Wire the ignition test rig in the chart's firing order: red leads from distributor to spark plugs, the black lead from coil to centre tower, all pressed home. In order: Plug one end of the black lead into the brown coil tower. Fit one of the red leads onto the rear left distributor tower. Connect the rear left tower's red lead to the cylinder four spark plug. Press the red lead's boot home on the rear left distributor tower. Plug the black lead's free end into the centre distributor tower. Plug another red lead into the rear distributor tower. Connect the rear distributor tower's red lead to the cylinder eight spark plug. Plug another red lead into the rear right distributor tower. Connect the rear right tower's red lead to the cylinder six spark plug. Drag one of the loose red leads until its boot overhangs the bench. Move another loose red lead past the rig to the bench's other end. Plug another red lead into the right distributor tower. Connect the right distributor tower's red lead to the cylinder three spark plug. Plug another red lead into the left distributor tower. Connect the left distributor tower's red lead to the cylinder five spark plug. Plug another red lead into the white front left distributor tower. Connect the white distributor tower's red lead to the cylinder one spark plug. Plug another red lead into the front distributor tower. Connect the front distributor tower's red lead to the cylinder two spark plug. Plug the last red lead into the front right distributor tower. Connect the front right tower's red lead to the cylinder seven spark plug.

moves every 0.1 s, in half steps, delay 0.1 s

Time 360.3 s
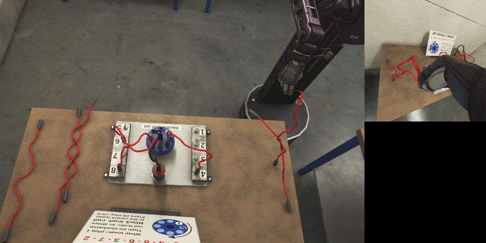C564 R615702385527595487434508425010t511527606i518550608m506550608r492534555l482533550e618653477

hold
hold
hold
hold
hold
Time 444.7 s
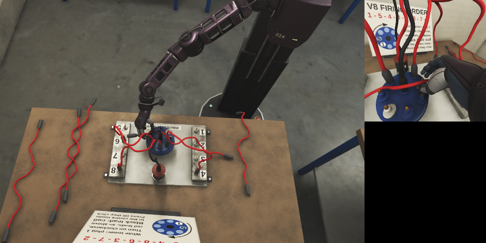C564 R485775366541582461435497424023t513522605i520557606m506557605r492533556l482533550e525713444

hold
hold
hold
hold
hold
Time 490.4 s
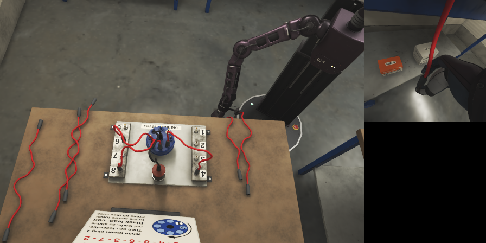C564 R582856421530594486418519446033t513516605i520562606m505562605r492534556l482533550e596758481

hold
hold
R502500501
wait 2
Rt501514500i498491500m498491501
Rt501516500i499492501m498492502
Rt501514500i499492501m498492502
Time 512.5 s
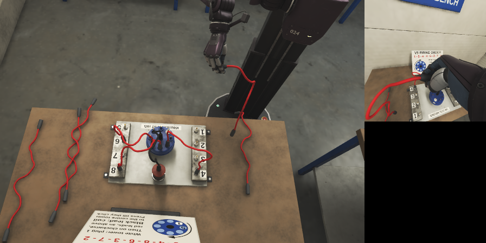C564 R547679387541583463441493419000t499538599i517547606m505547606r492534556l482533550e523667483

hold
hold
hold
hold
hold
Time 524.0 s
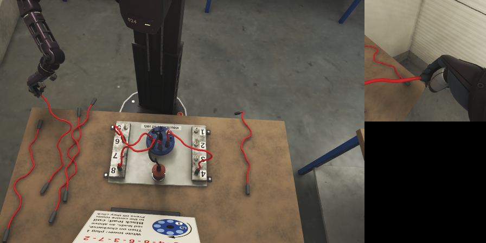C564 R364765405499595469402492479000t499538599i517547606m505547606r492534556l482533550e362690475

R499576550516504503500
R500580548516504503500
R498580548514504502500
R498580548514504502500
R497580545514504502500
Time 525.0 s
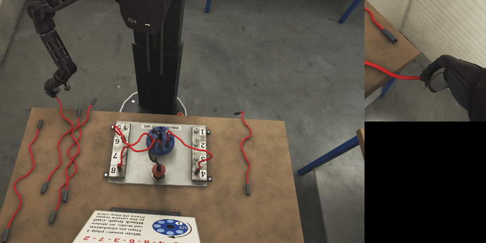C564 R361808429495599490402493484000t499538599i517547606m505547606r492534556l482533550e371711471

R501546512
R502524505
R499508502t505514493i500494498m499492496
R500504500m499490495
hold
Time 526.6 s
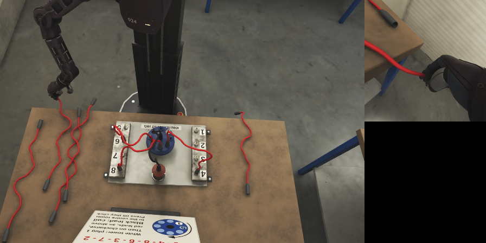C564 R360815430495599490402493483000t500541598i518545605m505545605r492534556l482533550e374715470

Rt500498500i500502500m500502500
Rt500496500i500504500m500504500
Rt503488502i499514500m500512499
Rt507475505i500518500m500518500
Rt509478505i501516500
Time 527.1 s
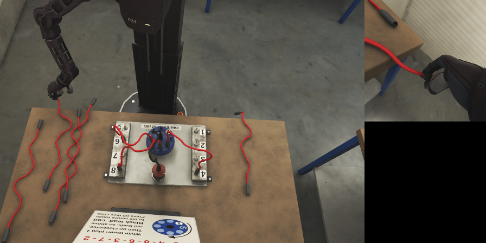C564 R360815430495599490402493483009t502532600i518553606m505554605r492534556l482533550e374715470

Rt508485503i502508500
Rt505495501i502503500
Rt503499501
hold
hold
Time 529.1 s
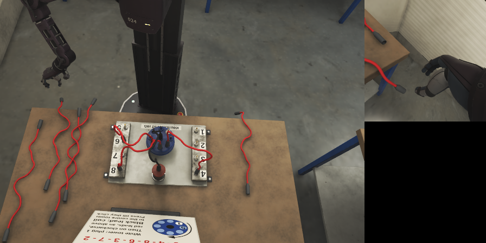C564 R361794436495599490402493483039t512513605i520565605m505565606r492534556l482533550e365698479

Rt500504500i500498500m500498500
R501498498t501515498i500493499m500493498r500500498l500500499
Rt500506499i500497499m500496499r500500499l501500500
Rt500498500i500499500m500499500r500500501l500500501
Rr500500501l500500501
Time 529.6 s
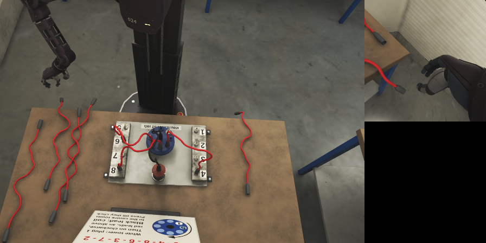C564 R361794436495599490402493483028t513521604i520561605m505561605r492534555l482533550e365698479

hold
Rm500501500
B499503498
B495512492
B490524483
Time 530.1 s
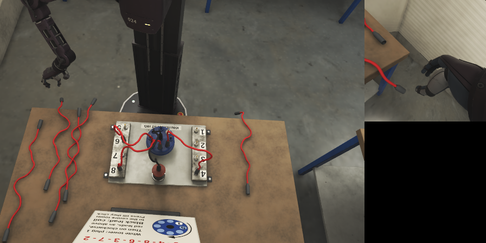C564 R361794437495599490402493484033t513516604i520562605m505562605r492534556l482533550e366698479

B486537474
B482547467
B479554462
R504498502 B478558459
B478560458
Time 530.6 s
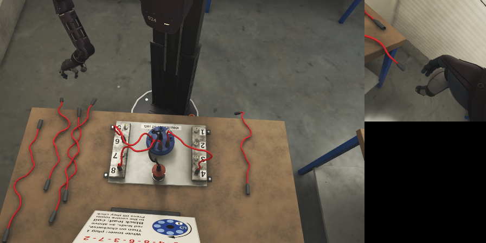C564 R385793454493599491400493496033t513516604i520562605m505562605r492534556l482533550e395698496

B479558459
B481552463
B483544468
B487533476
B492521486
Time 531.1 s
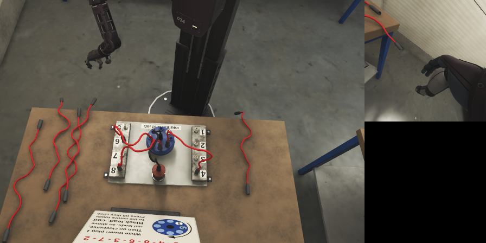C564 R411793468492599492401493509033t513516604i520562605m505562605r492534556l482533550e425698508

hold
hold
hold
hold
hold
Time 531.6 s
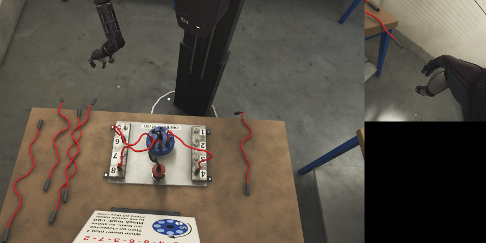C564 R411794469493599492401493510033t513516604i520562605m505562605r492534556l482533550e427698509

hold
hold
hold
R500498491
R496492456496494500500
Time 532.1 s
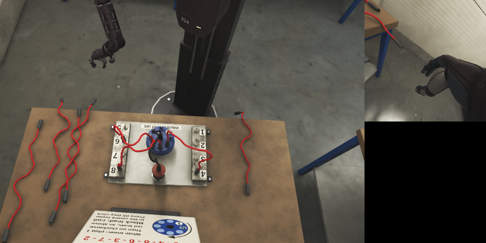C564 R412794469492599492401493510033t513516604i520562605m505562605r492534556l482533550e427698509

R492484415494488499500
R489482389491484500500
R488480385489482500500
R488480385487480499500
R487484389487480499500e495512454
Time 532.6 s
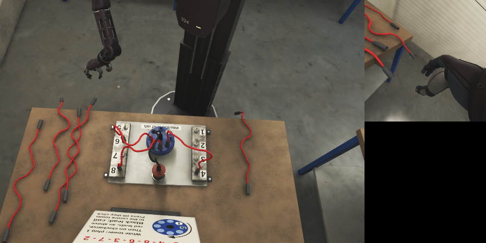C564 R410790447494599484400494499033t513516604i520562605m505562605r492534556l482533550e427701503

R489506398488480501500
R492532415488482501500
R499556449491486500500
R502564481493488501500
R504550500
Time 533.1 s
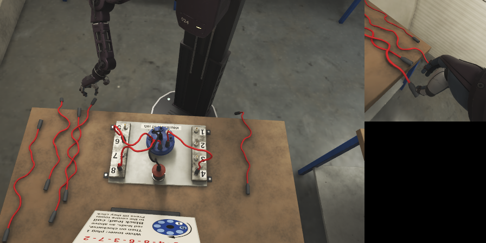C564 R408796426498597475401494485033t513516604i520562605m505562605r492534556l482533550e428708491

R503526503497496501500
R501508503
R500502500
hold
hold
hold
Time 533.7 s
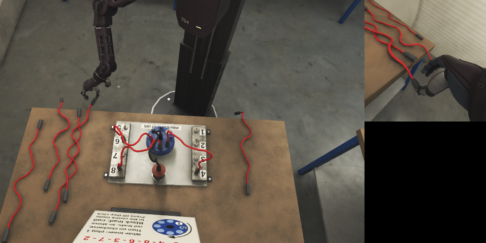C564 R407802426498596474402493482033t513516604i520562605m505562605r492534556l482533550e431713489

R500520500500504500500
R497540501500508500500
R498546499500508500500e520530474
R500538500500506500500e518524475
R501528498
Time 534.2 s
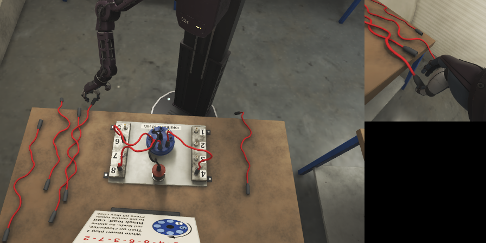C564 R407809426497596473401493487033t513516604i520562605m505562605r492534556l482533550e435718485

R504524502500502500500
hold
R502504501
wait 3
Rt500505500i500495500m500495500
hold
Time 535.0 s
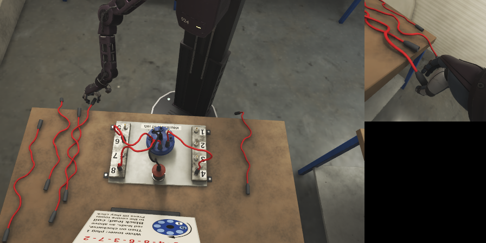C564 R407813426497596473401493488033t513516604i520562605m505562605r492534556l482533550e437720483

Rt500505500i500495500
Rt500504500i500495500m500495500
Rt500504500i500495500
Rt500504500i500495500m500495500
Rt500499500i500500499m500495500
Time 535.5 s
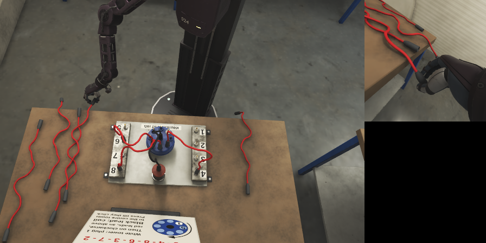C564 R407813426497596473401493488020t513522605i520555606m505555605r492534556l482533550e437720483

Ri500501500m500495500
Rm500495500
Rm500495500
Rm500495500
Rt500507499i499496499m500499499l500500499
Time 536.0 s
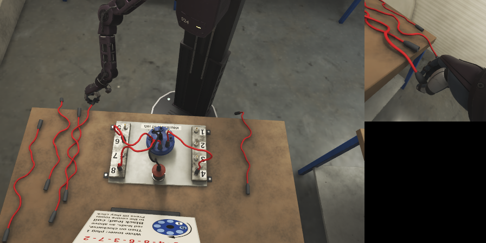C564 R407813426497596473401493488019t513521605i520556606m505548606r492534556l482533550e437720483

Rt501514497i499493498m500497497r500500498l500500498
Rt501520494i499491497m500494496
R502494510i499492497m500492495r500500497l501500498
R500486529i499491497m499490495l501501498
R499488550r500500498
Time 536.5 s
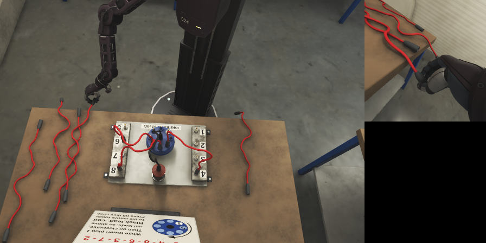C564 R407812428497596473401493488014t513525604i520553605m506549605r492534553l482533548e436719486

R501502566m499490496r500500498l500500498
R502522554r500500498l500500498
R504544521
R503546497r500500498l500500498
R503526493
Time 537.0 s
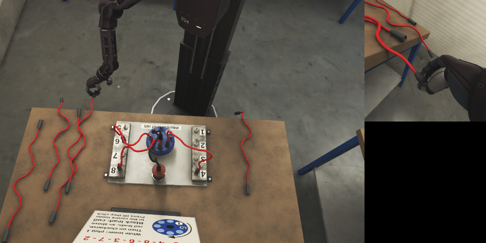C564 R406815438497596473401493487013t513524604i520552605m505548605r492534551l482534545e437720491

hold
Rr500501498l500501499
hold
Rt501513496i499494498m500493496
Rt500504499i500498500m500497499r500499501l500499500
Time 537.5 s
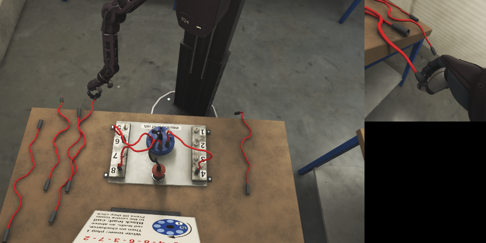C564 R407819438497596473401493488014t513524604i520552605m505548605r492535548l482535543e439723489

Rt500499500i500501500m500501500
Rt500497500i500503500m499503500
Rt500496500i500505500m500505500
Rt500491500i500510500m500514499r500500503l500500501
Rt500495500i500507500m500511500l501499504
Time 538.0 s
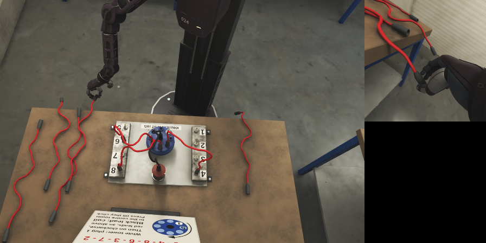C564 R407819438497596473401493488026t513519604i520558605m505555605r492533549l482533544e439723489

Rr500499503l500500503
Rr500500502l500500502
Rr500500502l500500501
R503496499r500501503l501500503
R501476503r500500502l500500501e480478511
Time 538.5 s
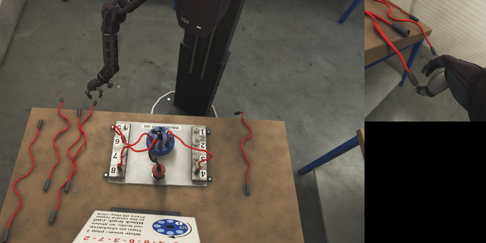C564 R407819438497596473401493488034t512516604i520562605m505562605r492533553l482533547e439723489

R498452510l500500501
R487434518r500500501l500500501
R474424523
R466414522
R466406517
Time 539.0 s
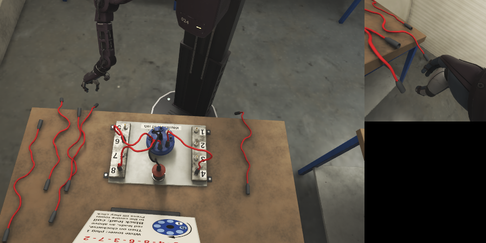C564 R402803442497596474401493488034t512516604i520562605m505562605r492533555l482533550e430710498

R478400510
R487394505e474420539
R495394502e480422535
R497394501e486426535
R501394498
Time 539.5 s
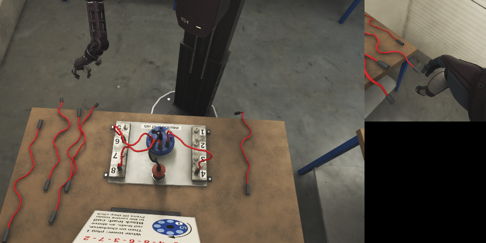C564 R398777444497596473401493488034t512516604i520562605m505562605r492534556l482533550e424691507

R501394498
R501392498
R503394499
R503392499
R501392498
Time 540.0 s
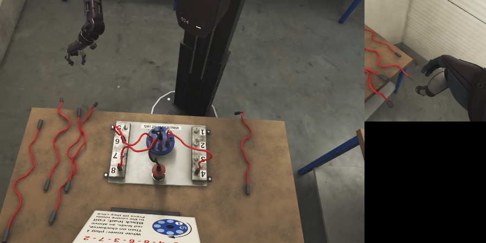C564 R398753444497596474401493488034t512516604i520562605m505562605r492534556l482533550e424678515

R501394498
R501400498
R503434499
hold
hold
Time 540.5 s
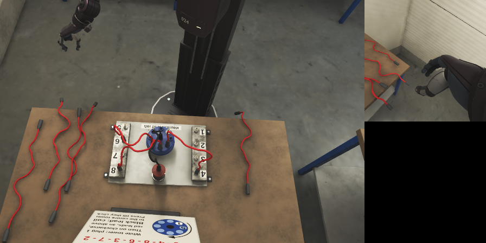C564 R398731444497596473401493488034t512516604i520562605m505562605r492534556l482533550e427667522

hold
hold
hold
B500500501
B498503510
B496509527
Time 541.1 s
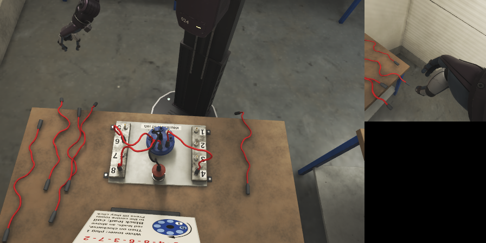C564 R398731443497596473401493487034t512516604i520562605m505562605r492534556l482533550e427667521

B493515545
B491519557
B489520562
B490519558
B492516548
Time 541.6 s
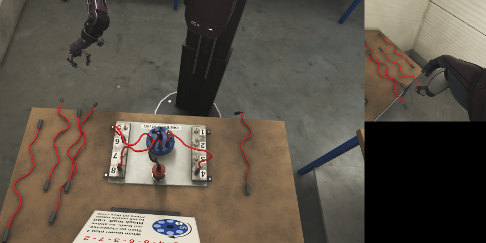C564 R415731420501596473404493471034t512516604i520562605m505562605r492534556l482533550e430667503

B495511533
R497500501 B497504515
hold
hold
hold
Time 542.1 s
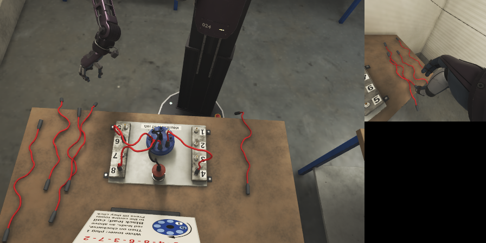C564 R426731408504596474408493462034t512516604i520562605m505562605r492534556l482533550e434667492

hold
hold
hold
hold
hold
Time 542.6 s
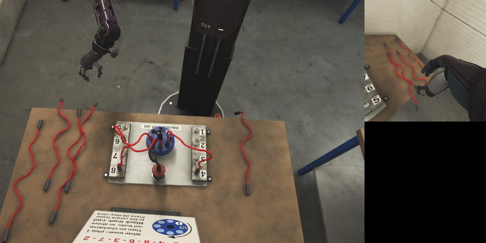C564 R426731408504596473408493462034t512516604i520562605m505562605r492533556l482533550e433667492

R503502499
R503514499e500514500
R503530499e500530500
R503546499e500542500
R503550499e501544498
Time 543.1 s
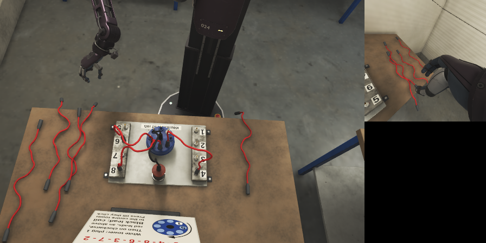C564 R426734408504596474408493462034t512516604i520562605m505562605r492534556l482533550e433670492

R503550499e500546500
R503546499e500546500
R503546499e499546502
R502544501e501544503
R502544501e501544503
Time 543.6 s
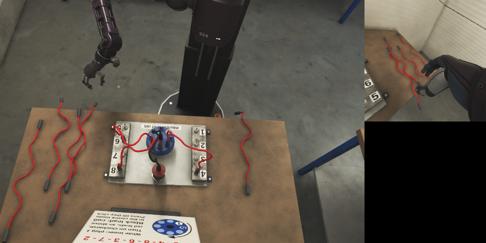C564 R426748408504596474408493462034t512516604i520562605m505562605r492534556l482533550e433684491

R503542499e501544503
R503536499e501544503
R503520499e500530504
hold
hold
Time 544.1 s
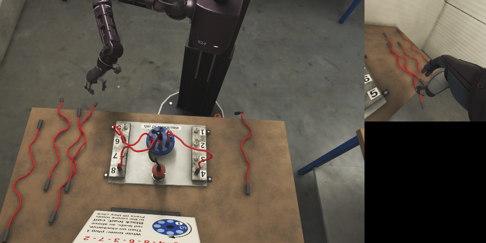C564 R426756408504596474408493462034t512516604i520562605m505562605r492534556l482533550e434692492

hold
hold
R497506503
R477530522510498498500
R455558546521498496500
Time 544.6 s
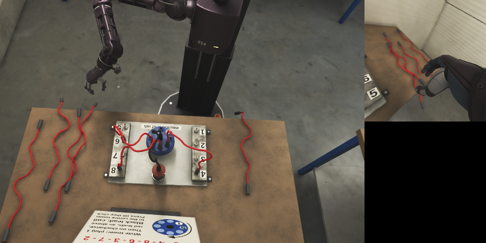C564 R425757409504596474408494462034t513516604i520562605m505562605r492533556l482533550e434692492

R443574558528496495500
R440576561531496494500
R438576560532494492500
R439576558532494492500
R440578561535494491500
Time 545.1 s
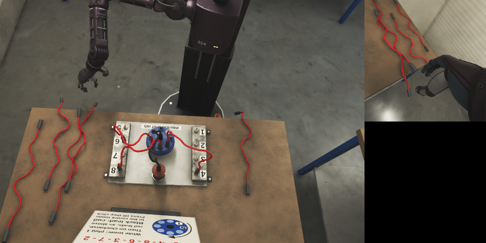C564 R411775424510599499410509458034t512516604i520562605m505562605r492534556l482533550e434693492

R441576559535494491500
R441578559535494490500
R442580555534492489500
R460590541531492490500
R479596523528492491500
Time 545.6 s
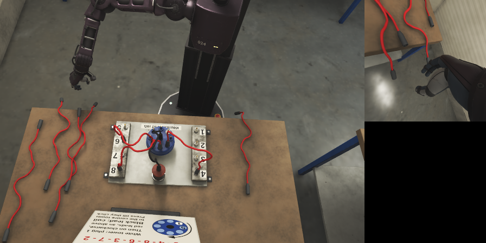C564 R395798440519593530414531459034t512516604i520562605m505562605r492534556l482533550e433706482

R504592502524494491500
R520576485519496493500
R522548481511496496500
R511522490
R503506497502500501500
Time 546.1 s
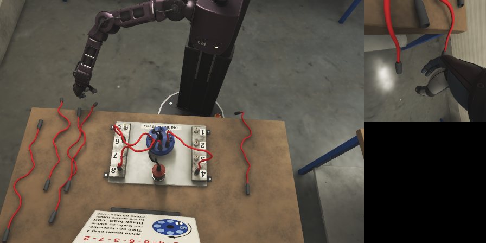C564 R397814439523587543418542461034t512516604i520562605m505562605r492534556l482533550e436721471

R502504501
hold
hold
hold
R514522478499500502500
R525546459498498504500
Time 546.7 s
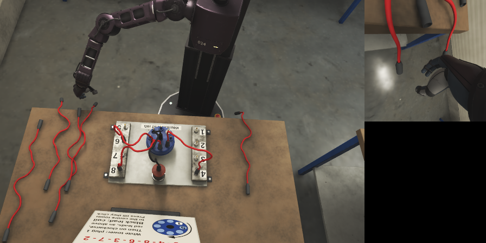C564 R397814439523587544418542461034t512516604i520562605m505562605r492534556l482533550e436721470

R532554453
R532546464
R529534476501500503500
R525524483
R518514489
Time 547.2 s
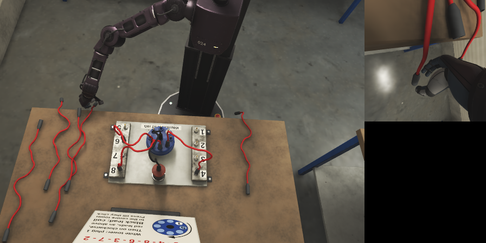C564 R403825430522587544417540460034t512516604i520562605m505562605r492533556l482533550e441731462

hold
R504502500
R501500503
R501500503
hold
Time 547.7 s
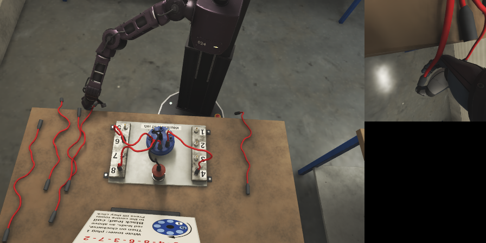C564 R405828429521587544417540460034t512516604i520562605m505562605r492534556l482533550e442733460

hold
Rt501506500i497494500m498494500
Rt502517500i498493501m498492502
Ri499492501m498492502
Rt501511500i500492500m500490500
Rt500505500i500492500m500490498
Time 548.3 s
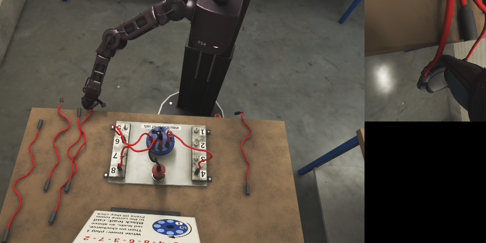C564 R405828429521587544417540460015t514528605i518556606m503556607r492534556l482533550e442733460

Rt499507499i499492500m501487496
Rt499513497i499492500m501486495
Rt499518494i499491498m501487494
Rt499522492i499489497
Rt498523491
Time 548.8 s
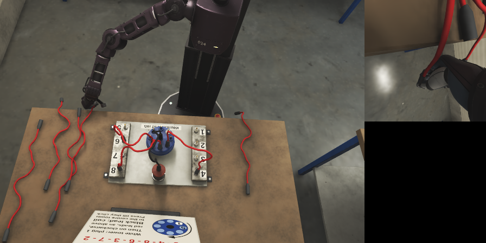C564 R405828429521587544417540460010t514527606i518550607m503549607r492534556l482533550e442733460

Rt498525490
hold
hold
hold
R502472501
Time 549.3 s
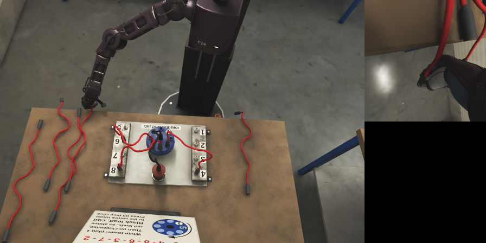C564 R405828429521587544417540460009t512529606i518551608m502551607r492534556l482533550e442733460

R502442501498500499500
R502414501489496500500e459426552
R504400502481492498500
R505388504474488495500
R506382507469486495500
